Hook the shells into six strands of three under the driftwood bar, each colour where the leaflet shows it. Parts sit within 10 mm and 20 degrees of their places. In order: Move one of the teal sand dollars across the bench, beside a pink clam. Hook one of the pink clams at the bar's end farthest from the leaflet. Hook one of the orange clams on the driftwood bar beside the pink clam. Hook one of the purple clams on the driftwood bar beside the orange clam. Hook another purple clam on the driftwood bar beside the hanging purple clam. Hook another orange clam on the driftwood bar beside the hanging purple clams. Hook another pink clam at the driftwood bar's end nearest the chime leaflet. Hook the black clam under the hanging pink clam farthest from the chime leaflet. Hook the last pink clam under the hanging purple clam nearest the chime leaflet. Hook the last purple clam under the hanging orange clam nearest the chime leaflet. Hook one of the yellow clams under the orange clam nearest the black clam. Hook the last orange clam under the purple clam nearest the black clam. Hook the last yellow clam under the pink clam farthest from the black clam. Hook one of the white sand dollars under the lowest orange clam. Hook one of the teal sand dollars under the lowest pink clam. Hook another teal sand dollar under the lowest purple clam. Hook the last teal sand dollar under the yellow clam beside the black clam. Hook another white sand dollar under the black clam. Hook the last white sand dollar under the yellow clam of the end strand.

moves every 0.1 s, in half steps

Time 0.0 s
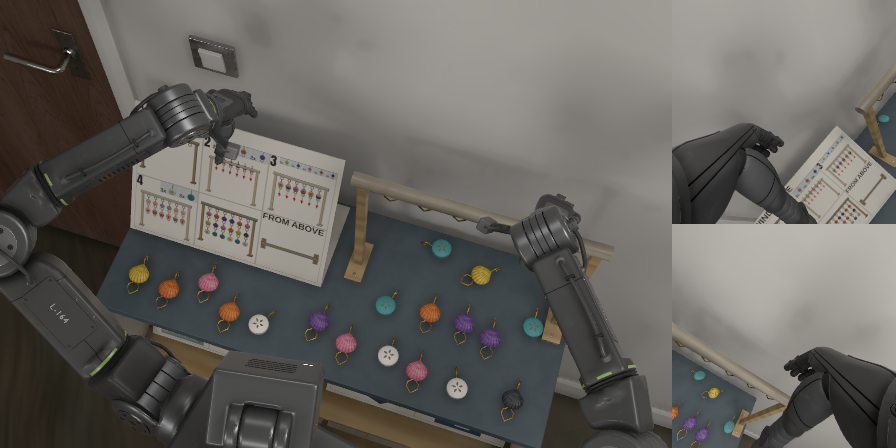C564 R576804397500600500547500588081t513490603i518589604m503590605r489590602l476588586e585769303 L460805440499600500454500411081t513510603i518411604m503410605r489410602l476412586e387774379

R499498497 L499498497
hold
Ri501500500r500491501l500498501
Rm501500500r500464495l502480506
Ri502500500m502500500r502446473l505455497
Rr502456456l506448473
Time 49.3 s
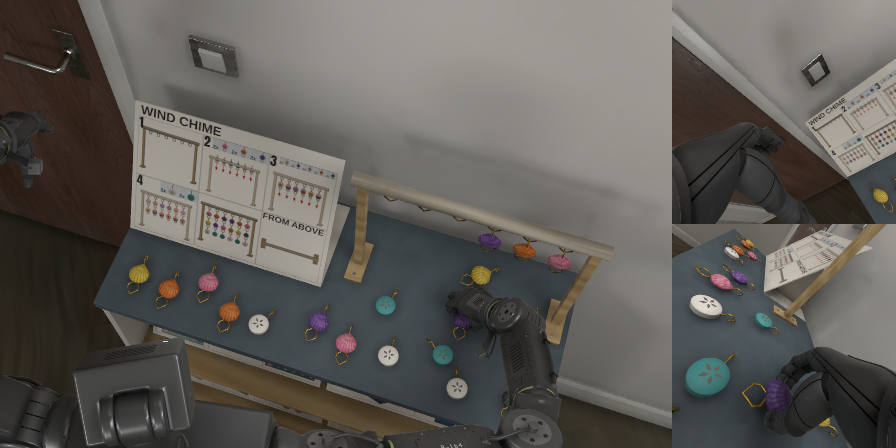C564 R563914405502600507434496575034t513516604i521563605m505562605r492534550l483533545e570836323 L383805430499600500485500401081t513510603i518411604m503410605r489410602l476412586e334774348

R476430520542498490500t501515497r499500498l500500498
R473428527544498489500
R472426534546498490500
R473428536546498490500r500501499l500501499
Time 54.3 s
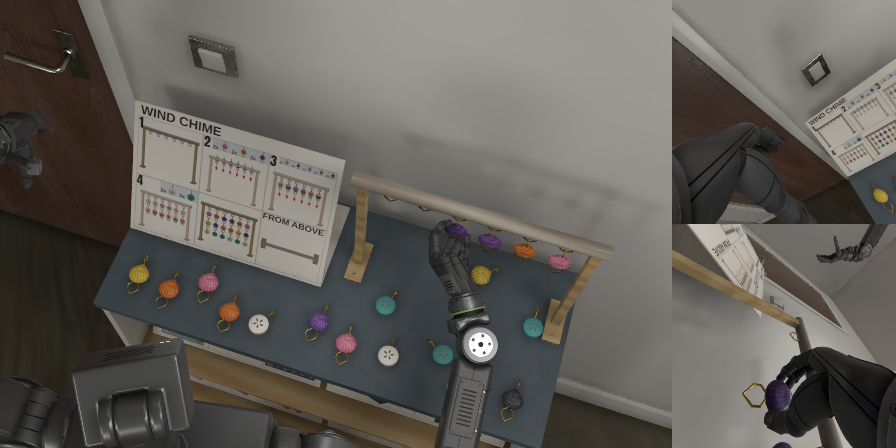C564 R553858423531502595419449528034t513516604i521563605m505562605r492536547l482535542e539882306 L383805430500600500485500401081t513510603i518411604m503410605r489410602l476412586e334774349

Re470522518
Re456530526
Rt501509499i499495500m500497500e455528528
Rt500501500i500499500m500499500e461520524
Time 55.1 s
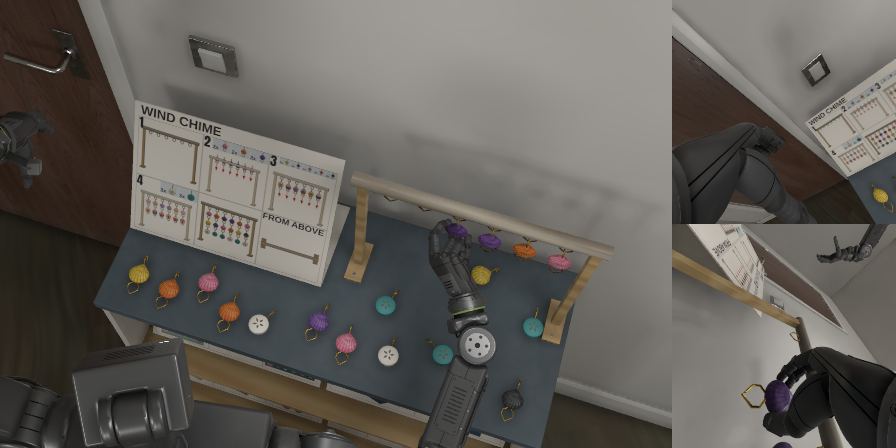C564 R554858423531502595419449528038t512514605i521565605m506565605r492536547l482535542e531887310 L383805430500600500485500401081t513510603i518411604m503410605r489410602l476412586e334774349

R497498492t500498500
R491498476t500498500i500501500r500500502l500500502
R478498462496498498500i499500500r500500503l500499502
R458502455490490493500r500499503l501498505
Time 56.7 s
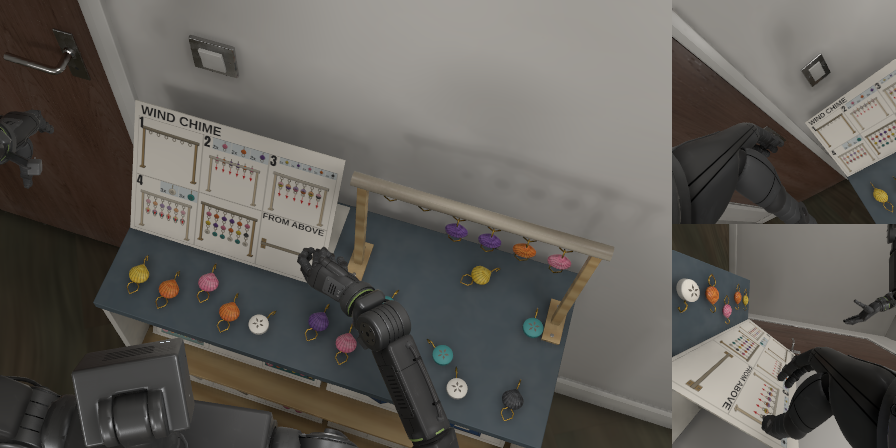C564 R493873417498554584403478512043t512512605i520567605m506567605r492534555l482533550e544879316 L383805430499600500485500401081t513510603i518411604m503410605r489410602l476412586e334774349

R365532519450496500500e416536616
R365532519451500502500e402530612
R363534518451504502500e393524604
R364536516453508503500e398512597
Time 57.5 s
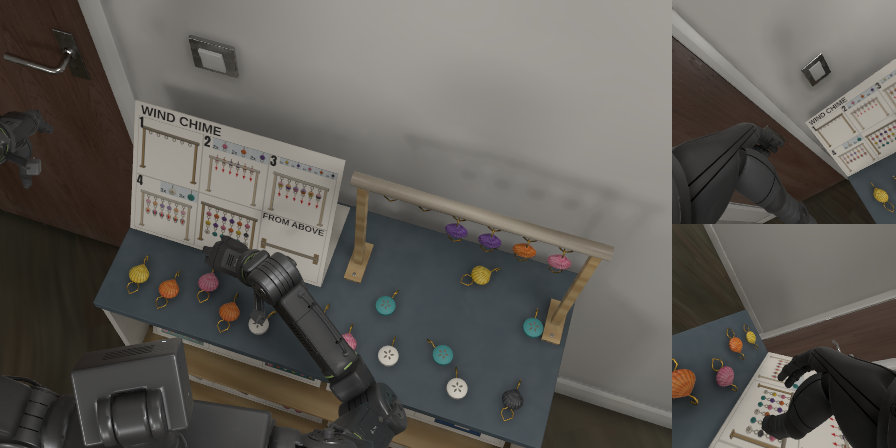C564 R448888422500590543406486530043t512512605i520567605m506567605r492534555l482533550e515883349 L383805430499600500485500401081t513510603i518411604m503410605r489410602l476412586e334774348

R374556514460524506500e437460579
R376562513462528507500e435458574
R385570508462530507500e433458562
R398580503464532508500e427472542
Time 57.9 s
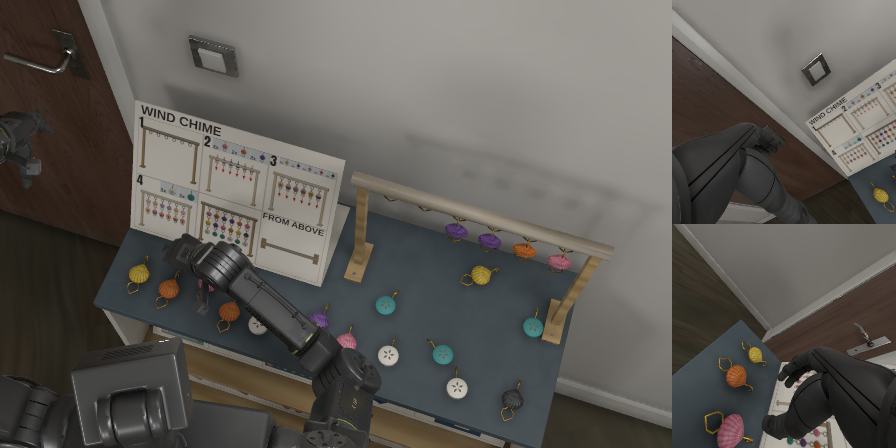C564 R427898424503598521412492547043t512512605i520567605m506567605r492534555l482533550e504876361 L383805430500600500485500401081t513510603i518411604m503410605r489410602l476412586e334774348

R421580496466530509500e436480526
R450574489468528508500e456488516
R474556489476522505500e476492509
R491534491486514502500e489496504
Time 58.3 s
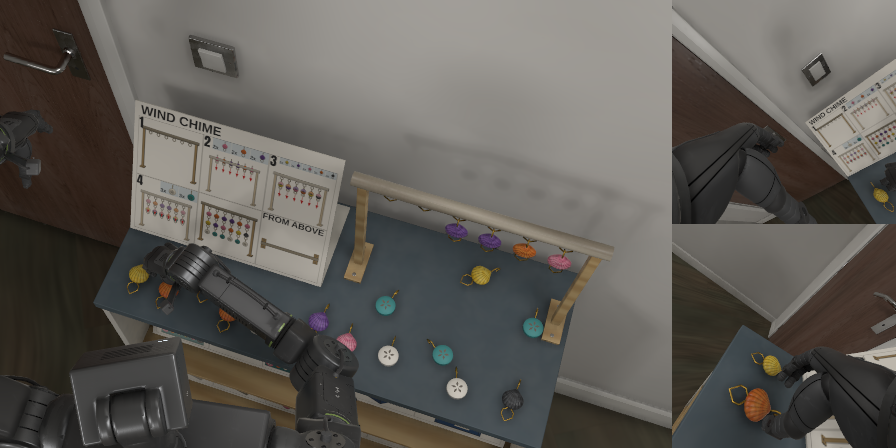C564 R417911422501600502421500561043t512512605i520567605m506567605r492534555l482533550e496873364 L383805430500600500485500401081t513510603i518411604m503410605r489410602l476412586e334774348

R498516495495508502500e497498503
hold
hold
hold
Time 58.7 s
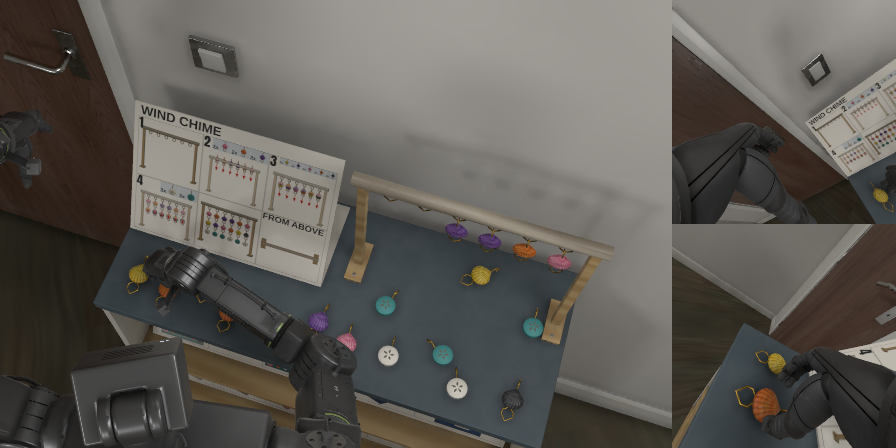C564 R416913422501600500423501564043t512512605i520567605m506567605r492534555l482533550e495873365 L383805430500600500485500401081t513510603i518411604m503410605r489410602l476412586e334774348

R501508498t500498500i500502500m500502500
R503520499t500496500i500503500m500504500e504496502
R503532499501500503500t500497500i500503500e507494505
R503536497e505496502
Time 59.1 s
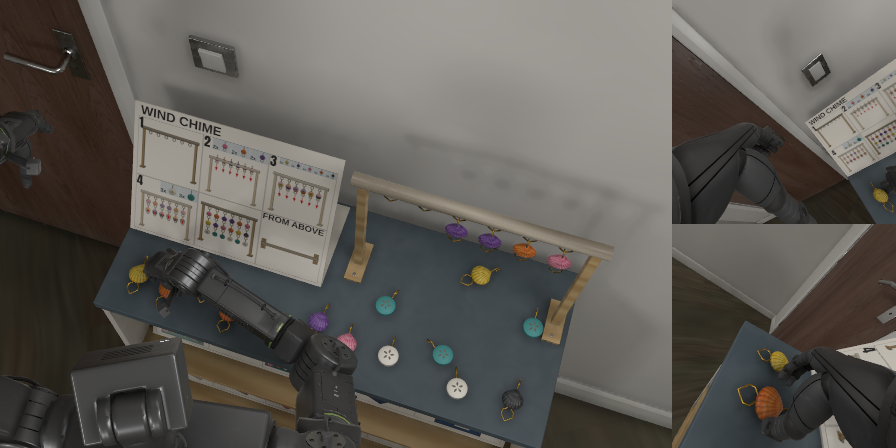C564 R416916422500600500423500564048t512509605i520570605m506570605r492534555l482533550e496873365 L383805430500600500485500401081t513510603i518411604m503410605r489410602l476412586e334774348

R503528497
hold
hold
hold
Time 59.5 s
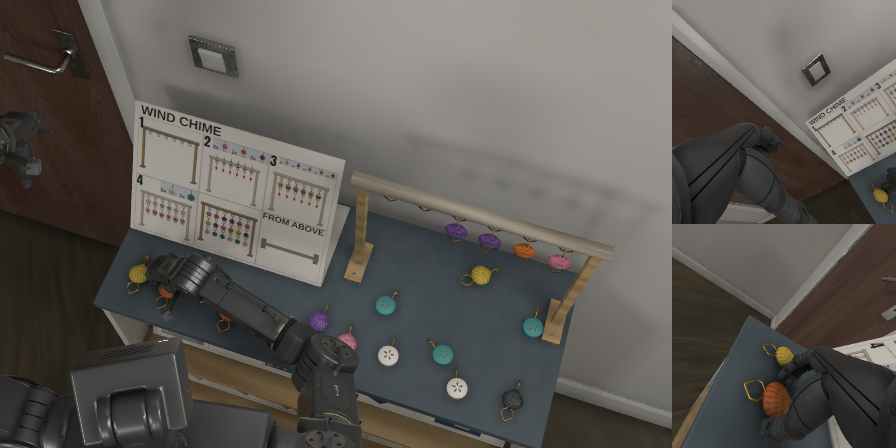C564 R416919422500600500423500564049t512509605i520570605m506570605r492534555l482533550e496873365 L383805430500600500485500401081t513510603i518411604m503410605r489410602l476412586e334774348

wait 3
R503498499
hold
hold
R501502498t500506500i500495500m500494500
R501506498t500512500i500489500m500489500
R501506498t500512500i500488500m500488500
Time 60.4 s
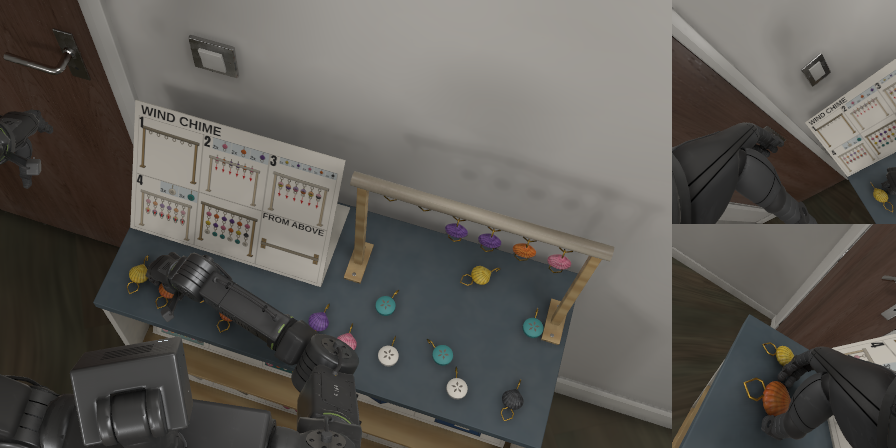C564 R416920422500600500423500564040t512513605i520566606m506565605r492534555l482533550e496873365 L383805430500600500485500401081t513510603i518411604m503410605r489410602l476412586e334774348

Rt500502500i500497500m500497500
Rt501505499
Rt501511498i499497499m500498499r500500497l500500498
Rt502515497i499494499m499495498
Rt501514497
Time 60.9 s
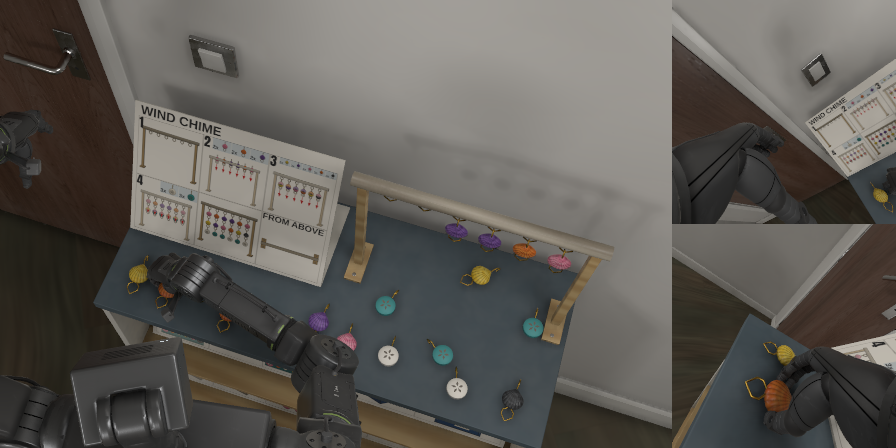C564 R416920422500600500423500564034t513516604i520564606m505563605r492534553l482533548e496873365 L383805430500600500485500401081t513510603i518411604m503410605r489410602l476412586e334774348

R501488498t501515497i499491498m500492498r500500498l501500498
R505472498503498499500r500500498
R522458499509498495500r500500498l500500498
R548450499518498493500t501515497r500500498l500500498
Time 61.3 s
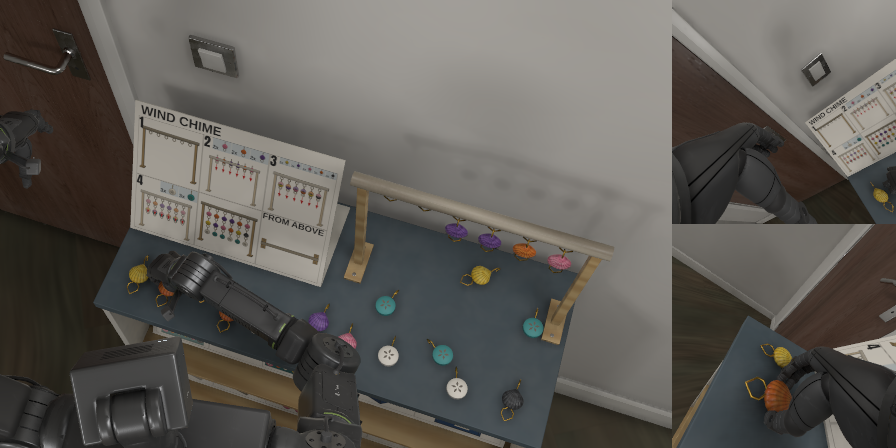C564 R417918422500600501423500563034t512516604i520563605m505562605r492534551l483533546e498873365 L383805431500600500485500401081t513510603i518411604m503410605r489410602l476412586e334774348

R577448499529498489500
R603446499535498485500r500500498l500500498
R618448500538498484500
R623448498540498485500
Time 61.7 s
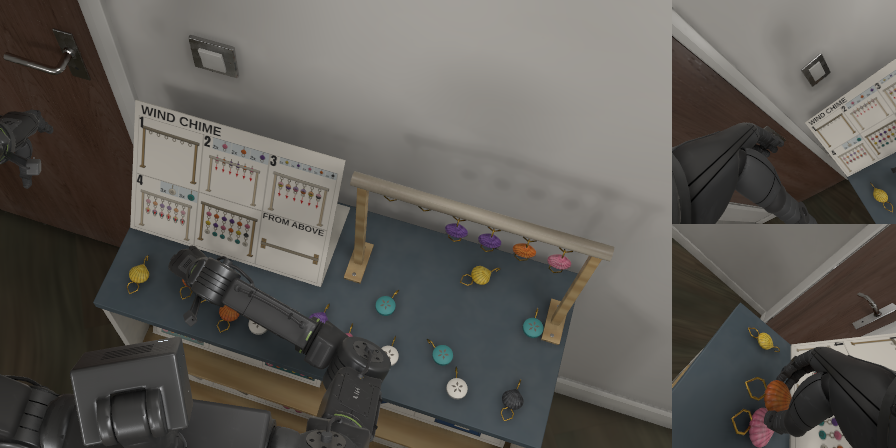C564 R432908423507598520422493562034t512516604i520563605m506562605r492534549l482533544e512872363 L383805430500600500485500401081t513510603i518411604m503410605r489410602l476412586e334774348

R627448495540498483500r499501499l500501499
R628448493540498483500
R628448493540498483500
R627448490540498483500e607468446
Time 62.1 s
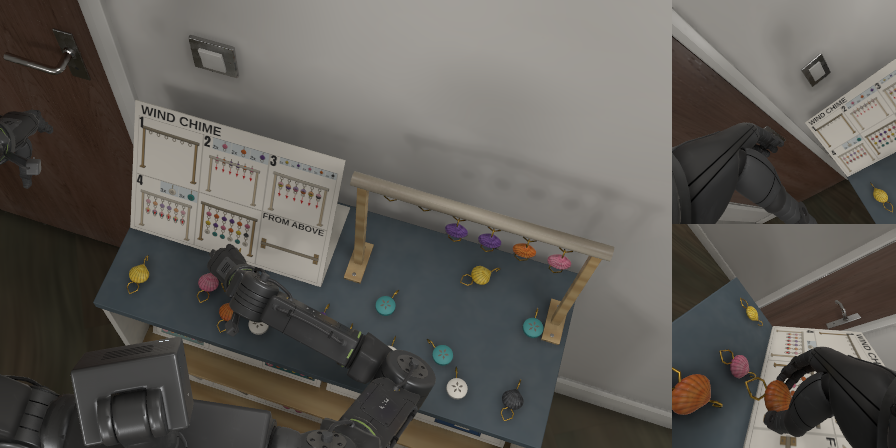C564 R453900424515590542420486559034t512516604i520563605m506562605r491535548l482534543e530870356 L383805430500600500485500401081t513510603i518411604m503410605r489410602l476412586e334774348

R625446489541498481500r500501499l500501499
R626446488541498481500
R626444488540498483500
R625442485542498484500
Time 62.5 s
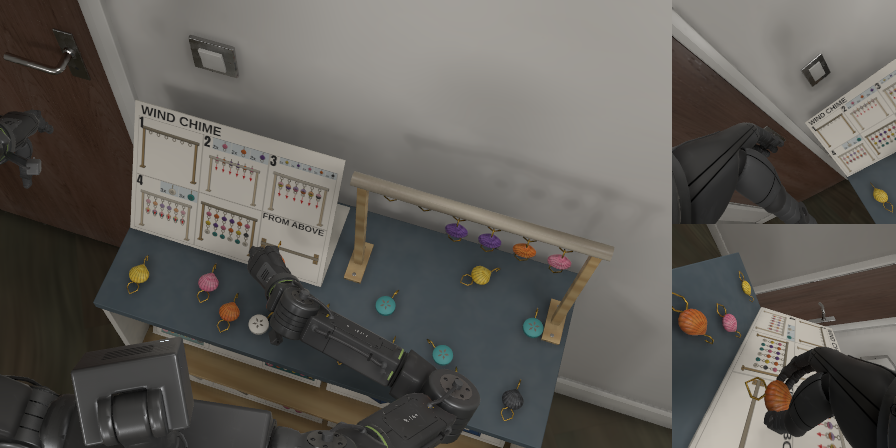C564 R474890423523576561418481554034t512516604i520563605m506562605r491536547l482535542e547864345 L383805430500600500485500401081t513510603i518411604m503410605r489410602l476412586e334774348

R623442484542498484500
R623440484543498482500
R621438483541498481500
R621438483541498481500
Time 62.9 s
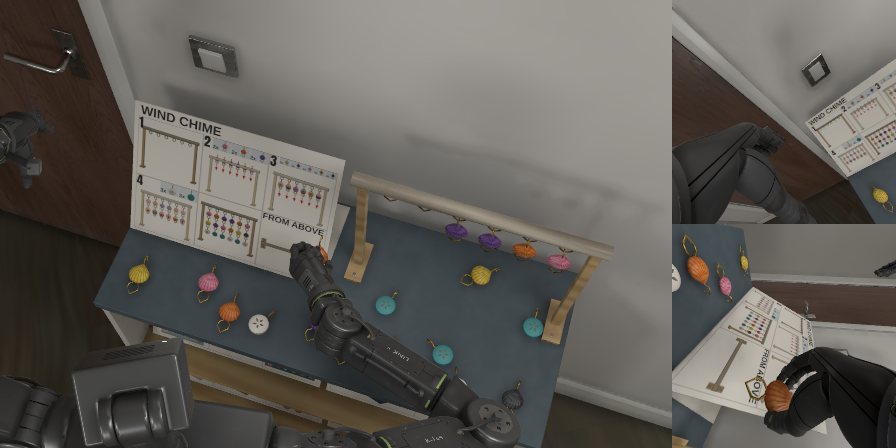C564 R494880421528557578415476548033t512516604i520563605m506562605r491536547l482535542e561856330 L383805430500600500485500401081t513510603i518411604m503410605r489410602l476412586e334774348

R620436485540498483500
R620436485542498484500e543432412
R618434484543498482500e534434417
R618434486541498481500e526438422
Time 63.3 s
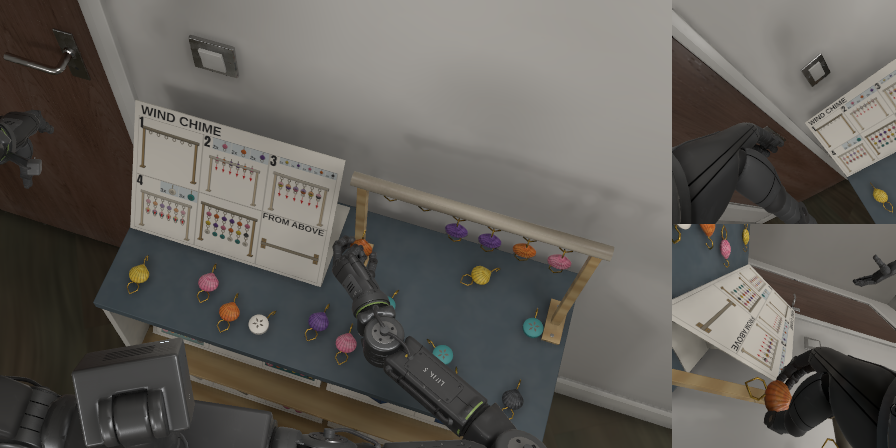C564 R514868420531534589413473541033t512516604i520563605m506562605r491536547l482535542e569845315 L383805430500600500485500401081t513510603i518411604m503410605r489410602l476412586e334774349

R611434490541496481500e516448433
R605440496539496480500e512454448
R585452505537496481500
R564466513531498485500
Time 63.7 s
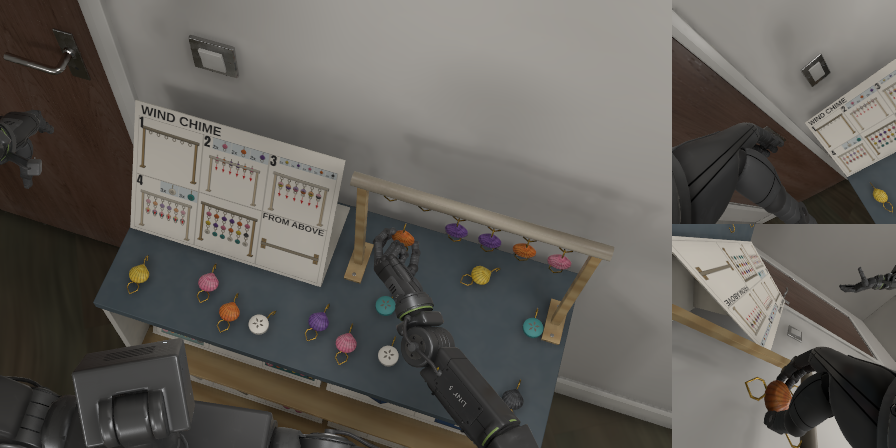C564 R531857420531510594409474533033t512516604i520563605m506562605r491536547l482535542e571837306 L383805430500600500485500401081t513510603i518411604m503410605r489410602l476412586e334774349

R538480512522500490500
R519490506
hold
hold
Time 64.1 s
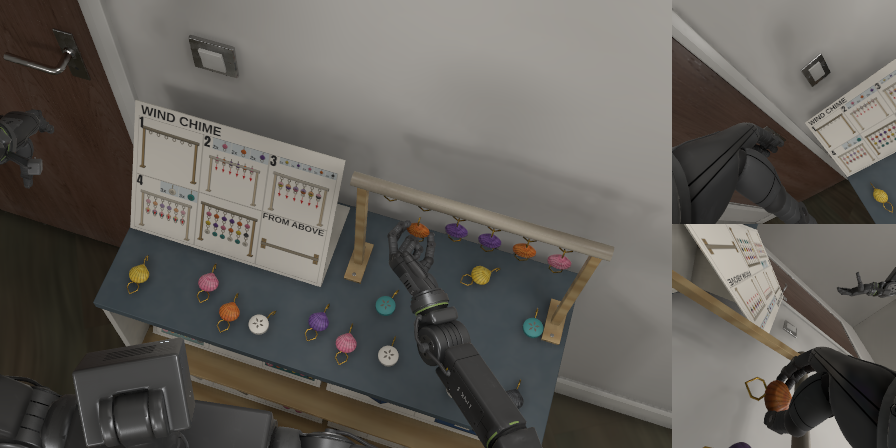C564 R536855421531500595408474530033t512516604i520563605m506562605r491536547l482535542e571838306 L383805430499600500485500401081t513510603i518411604m503410605r489410602l476412586e334774349

R501500498
hold
hold
R502500510503500503500
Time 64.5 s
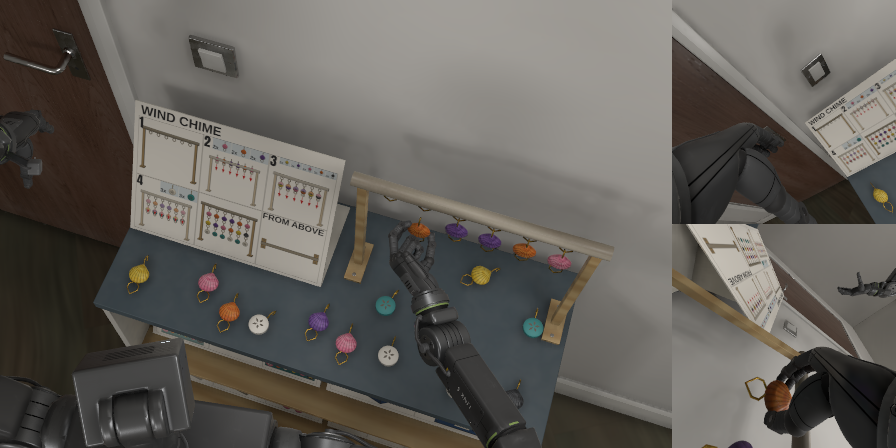C564 R537855422532500595408474531033t512516604i520563605m506562605r491536547l482535542e571838306 L383805430500600500485500401081t513510603i518411604m503410605r489410602l476412586e334774349

R506502520504500506500
R508502526
R509500524
R507502518
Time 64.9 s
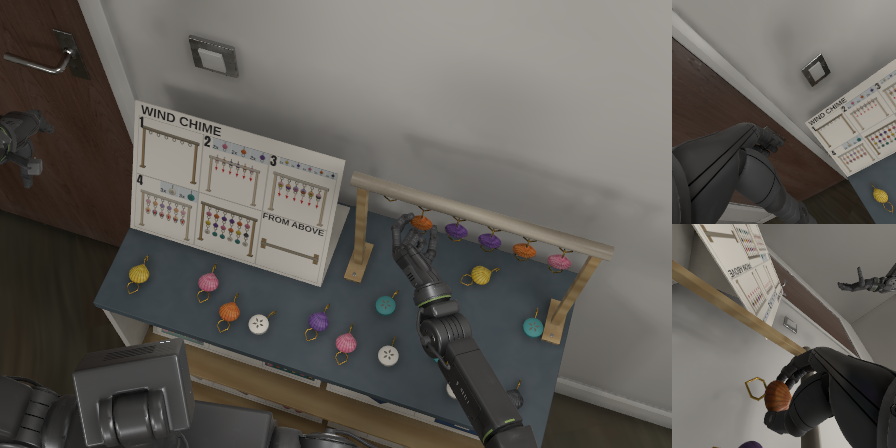C564 R538855426532499595409471530033t512516604i520563605m506562605r491536547l482535542e569843308 L383805430499600500485500401081t513510603i518411604m503410605r489410602l476412586e334774349

R503506512
R503508508
R502510505
R502510505
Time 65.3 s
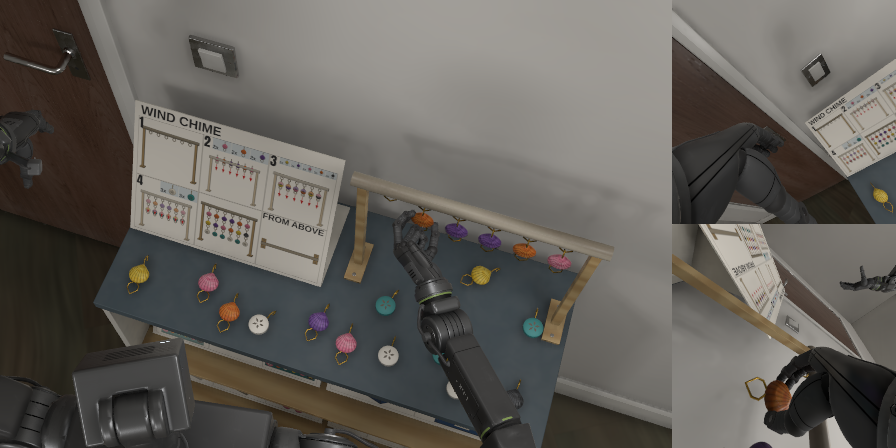C564 R538857428532499595409471530033t512516604i520563605m506562605r491536547l482535542e569845309 L383805430499600500485500401081t513510603i518411604m503410605r489410602l476412586e334774348

R501510503
R500508500
hold
hold
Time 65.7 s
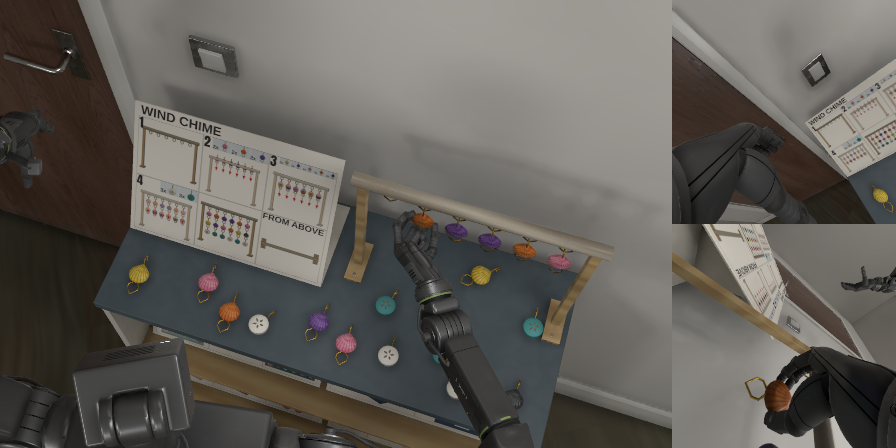C564 R539858428532499595409471530033t512516604i520563605m506562605r491536547l482535542e568846310 L383805430500600500485500401081t513510603i518411604m503410605r489410602l476412586e334774348

hold
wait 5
Rt500508499i500496500m500496499
R498500499t499500500i500499500m500499500
Rt500499500i500501500m500501500
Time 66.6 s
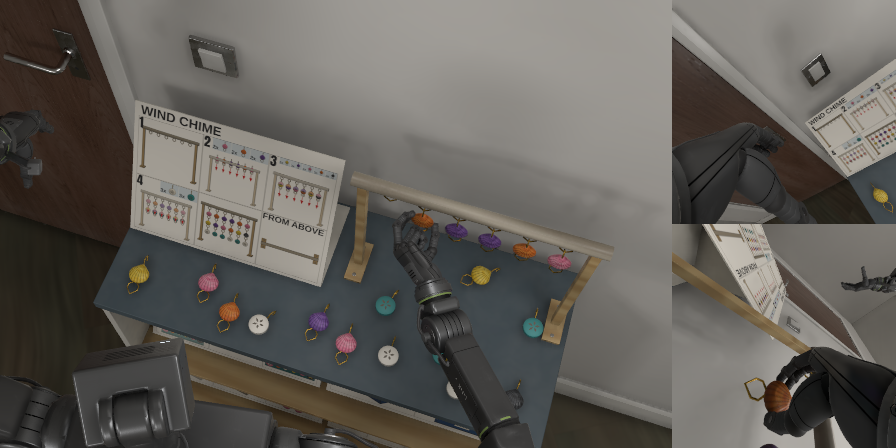C564 R539858428532499595409471530036t512515605i520563605m506562605r491536547l482535542e568846310 L383805430500600500485500401081t513510603i518411604m503410605r489410602l476412586e334774348

Rt500499500i500502500m500502500
R499500497t501499500i500503500m500503500
R498500495t500498500i500503500m500503500
R493498482t500497500m500503500
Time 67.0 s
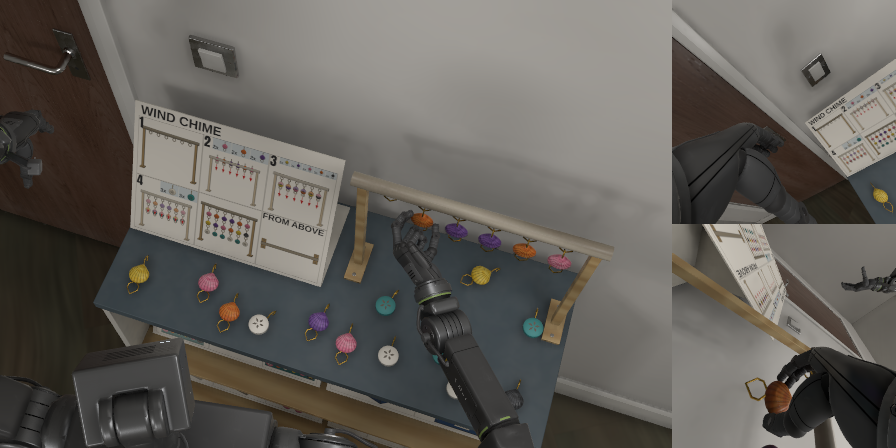C564 R538859428532499595409471530040t512513605i520566605m506566605r491536547l482535542e568846310 L383805430500600500485500401081t513510603i518411604m503410605r489410602l476412586e334774348

R484498467r500500502l500499503
R469508462490500502500r500499503
R452522470480500506500r500499506l501498505
R429538486469500510500r500499505l500499502
